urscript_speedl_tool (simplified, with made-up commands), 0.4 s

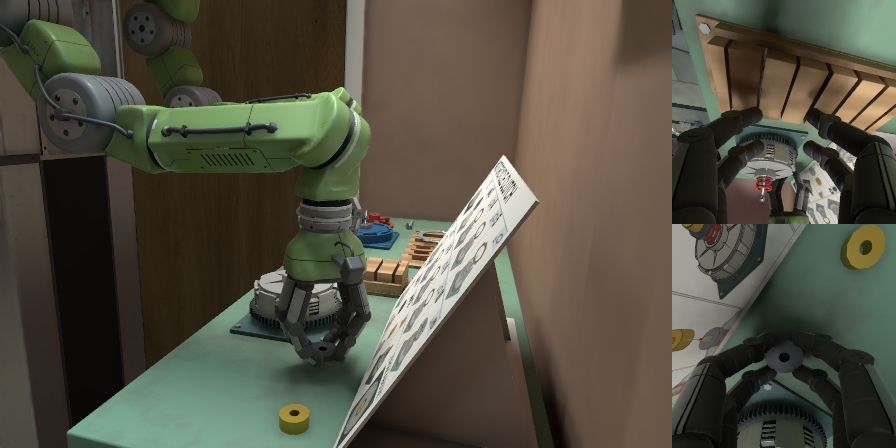R -9 277 531, 0 100 0, -92 0 -40, 13, tips 19 -13 146, 18 16 146, -18 16 146, -18 -16 146. L -7 223 833, -3 90 -44, 100 0 -7, 41, tips 19 28 147, 18 -29 146, -18 -28 146, -18 28 146. Base. Camera 306, 1 23 97, 100 -2 0

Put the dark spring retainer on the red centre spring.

right: speedl(in_tool([-0.067, -0.006, -0.138, 0.01, 0.01, -0.34]), a=5)
right: rq_move(254)
right: set_thumb([0.000, 0.000, 0.000])
right: set_index([0.000, 0.000, 0.000])
right: set_middle([0.000, 0.000, 0.000])
right: set_ring([0.000, 0.000, 0.000])
left: speedl(in_tool([0.000, 0.000, 0.000, 0.00, 0.00, 0.00]), a=5)
left: rq_move(173)
left: set_thumb([0.000, 0.000, 0.000])
left: set_index([0.000, 0.000, 0.000])
left: set_middle([0.000, 0.000, 0.000])
left: set_ring([0.000, 0.000, 0.000])
set_base([0.000, 0.000, 0.000])
